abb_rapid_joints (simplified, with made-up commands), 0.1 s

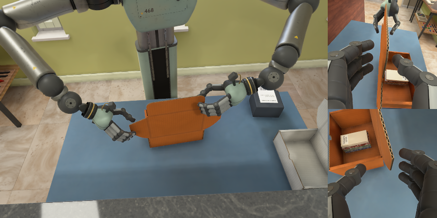R joints 83 79 -111 115 -26 21 142, 458 -226 164, 20 74 -64, 96 -27 -1, 55, tips 0 -37 145, 23 35 147, 0 35 147, -23 35 147. L joints 70 55 -85 102 -29 39 146, 502 42 271, -11 -94 -31, -99 9 5, 31, tips 0 25 145, 23 -22 147, 0 -23 146, -23 -22 147. Torso joints 806. Base. Camera 977 -178 858, -63 11 -77, 24 97 -6
T_ROB_R: MoveAbsJ [82.9,79.4,-111.3,115.3,-26.4,20.8,141.7], v10, fine, tool0;
T_ROB_R: g_MoveTo 54.5;
T_ROB_R: Set_thumb [0.0,-36.9,144.7];
T_ROB_R: Set_index [23.0,35.2,146.9];
T_ROB_R: Set_middle [0.0,35.3,146.7];
T_ROB_R: Set_ring [-23.0,35.4,146.7];
T_ROB_L: MoveAbsJ [69.6,54.7,-85.5,102.4,-28.6,39.5,146.3], v10, fine, tool0;
T_ROB_L: g_MoveTo 30.9;
T_ROB_L: Set_thumb [0.0,25.3,144.7];
T_ROB_L: Set_index [23.0,-22.0,146.9];
T_ROB_L: Set_middle [0.0,-23.3,146.3];
T_ROB_L: Set_ring [-23.0,-22.5,146.7];
Set_torso [805.5];
Set_base [0.0,0.0,0.0];

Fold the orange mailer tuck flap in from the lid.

T_ROB_R: g_MoveTo 54.0;
T_ROB_R: Set_thumb [0.0,-37.0,144.6];
T_ROB_R: Set_index [23.0,34.5,146.9];
T_ROB_R: Set_middle [0.0,34.9,146.6];
T_ROB_R: Set_ring [-23.0,35.0,146.7];
T_ROB_L: MoveAbsJ [69.4,54.5,-85.3,102.6,-28.4,38.9,146.4], v20, fine, tool0;
T_ROB_L: g_MoveTo 24.2;
T_ROB_L: Set_thumb [0.0,21.4,144.6];
T_ROB_L: Set_index [23.0,-16.1,146.9];
T_ROB_L: Set_middle [0.0,-19.4,146.3];
T_ROB_L: Set_ring [-23.0,-17.6,146.6];
Set_base [0.1,0.0,0.0];
